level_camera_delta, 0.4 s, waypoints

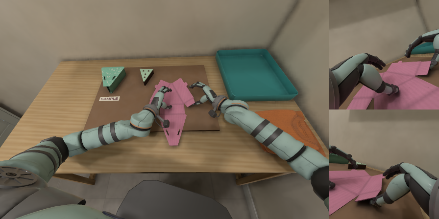R 108 483 408, -69 64 33, -5 -50 87, 64, tips 12 2 104, 18 79 105, 3 79 105. L 0 481 388, 53 69 49, 0 58 -81, 61, tips 16 -5 105, 18 -79 105, 4 -79 106. Camera 526, -4 82 57, 100 5 0

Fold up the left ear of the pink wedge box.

R484488494500500500504t500497500i500500500m500500500 L500503501500500500511t494511499i500500500m500500500
